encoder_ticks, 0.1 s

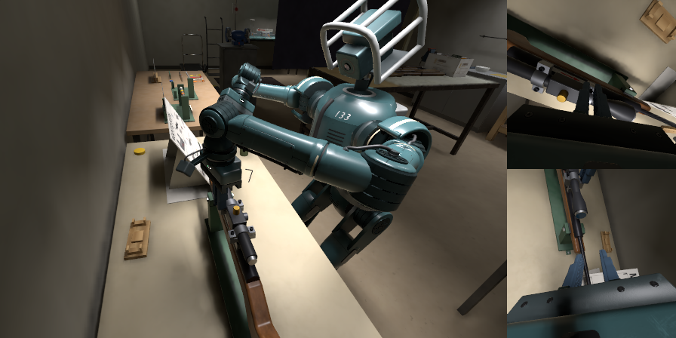R joints 86 46 -62 125 -103 73 -20, 448 -64 297, 51 51 -69, 81 -2 59, 30. L joints 107 35 -96 82 -77 96 60, 523 186 235, 1 0 -100, 23 -97 0, 9. Torso joints 333. Base. Camera 622 625 629, -31 -77 -55, -94 33 7
3031,2575,1341,3472,873,2880,1823,30,3271,2446,958,2979,1177,3139,2735,9,333,0,0,2048

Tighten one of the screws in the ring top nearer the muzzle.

3032,2575,1341,3472,873,2881,1823,30,3265,2445,968,2977,1172,3145,2664,0,333,0,0,2048
